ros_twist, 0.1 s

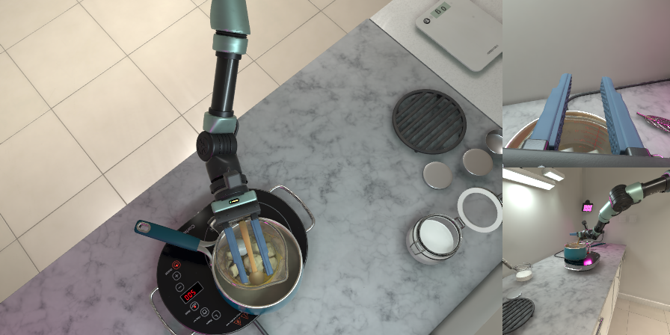R 725 -182 252, 91 -39 -11, -39 -92 0, 34. Camera 847 -249 1089, -31 21 -93, 65 76 -4

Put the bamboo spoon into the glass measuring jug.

twist: {linear: {x: -0.119, y: 0.044, z: 0.065}, angular: {x: 0.09, y: 0.20, z: 0.01}}
gripper: {position: 0.039}
